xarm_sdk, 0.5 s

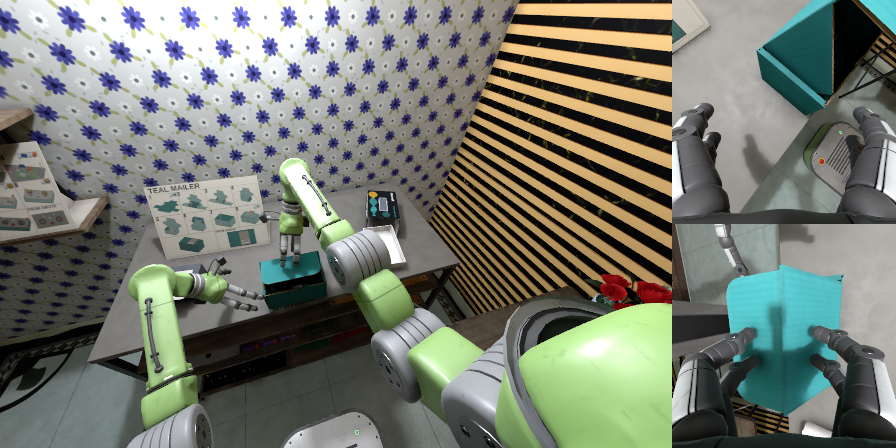R 570 1 1003, -30 25 -92, 95 -3 -31, 63, tips 19 -40 146, 18 40 147, -18 40 147, -18 -39 146. L 543 166 921, 28 -49 -82, -79 -60 9, 126, tips 18 83 141, 18 -84 141, -18 -84 141, -18 84 141. Base. Camera 112 -22 1566, 69 -20 -70, -28 -96 0
right.set_servo_cartesian([569.8, 1.3, 1003.5, -161.2, -13.0, 84.0])
right.set_gripper_position(427)
right.move_thumb(18.6, -39.7, 146.3)
right.move_index(18.4, 39.7, 146.7)
right.move_middle(-18.4, 39.6, 146.6)
right.move_ring(-18.4, -39.1, 146.5)
left.set_servo_cartesian([543.5, 166.2, 920.8, 173.6, -33.9, -49.0])
left.set_gripper_position(850)
left.move_thumb(18.2, 83.1, 140.9)
left.move_index(18.4, -83.6, 140.5)
left.move_middle(-18.4, -83.7, 140.5)
left.move_ring(-18.4, 83.9, 140.5)
base.move(0.0, 0.0, 0.0)

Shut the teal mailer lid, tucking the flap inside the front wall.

right.set_servo_cartesian([570.8, 0.8, 1002.3, -161.4, -13.3, 84.1])
right.set_gripper_position(431)
right.move_thumb(18.6, -39.8, 146.3)
right.move_middle(-18.4, 39.6, 146.5)
right.move_ring(-18.4, -33.2, 145.9)
left.set_servo_cartesian([562.3, 160.4, 904.2, 174.4, -42.7, -67.2])
left.move_thumb(18.2, 85.1, 139.7)
left.move_index(18.4, -84.0, 140.4)
left.move_middle(-18.4, -84.0, 140.4)
left.move_ring(-18.4, 84.2, 140.4)
